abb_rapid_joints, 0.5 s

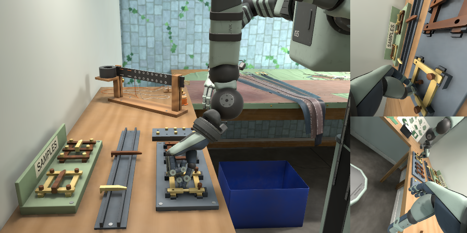R joints 104 77 46 131 30 2 -115, 328 -208 68, -1 0 -100, 36 93 -1, 81, tips 13 -10 103, 18 89 104, 3 90 105, -11 90 102. L joints 111 -1 9 120 38 42 10, 442 267 31, 0 41 -91, -100 1 1, 0, tips 12 -33 105, 15 -41 105, 5 -37 58, -8 -34 52. Torso joints 818. Base. Camera 440 859 399, 3 -94 -34, -100 -3 1
T_ROB_R: MoveAbsJ [104.4,76.6,46.0,131.2,30.4,1.7,-115.1], vmax, fine, tool0;
T_ROB_R: g_MoveTo 80.6;
T_ROB_R: Set_thumb [12.5,-10.4,103.3];
T_ROB_R: Set_index [17.7,89.0,104.3];
T_ROB_R: Set_middle [3.3,89.6,105.3];
T_ROB_R: Set_ring [-10.5,89.9,102.2];
T_ROB_L: MoveAbsJ [111.4,-0.7,9.2,120.2,38.4,42.3,10.0], vmax, fine, tool0;
T_ROB_L: g_MoveTo 0.0;
T_ROB_L: Set_thumb [12.3,-33.0,105.0];
T_ROB_L: Set_index [14.5,-41.2,104.9];
T_ROB_L: Set_middle [5.2,-36.7,57.8];
T_ROB_L: Set_ring [-8.2,-34.3,51.6];
Set_torso [817.9];
Set_base [0.0,0.0,0.0];

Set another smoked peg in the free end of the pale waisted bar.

T_ROB_L: MoveAbsJ [114.2,-1.2,10.2,122.0,39.2,40.9,10.8], vmax, fine, tool0;
T_ROB_L: g_MoveTo 0.1;
T_ROB_L: Set_thumb [13.1,-41.6,103.1];
T_ROB_L: Set_index [15.3,-37.3,103.3];
T_ROB_L: Set_middle [5.2,-36.8,59.1];
T_ROB_L: Set_ring [-8.2,-35.0,52.2];
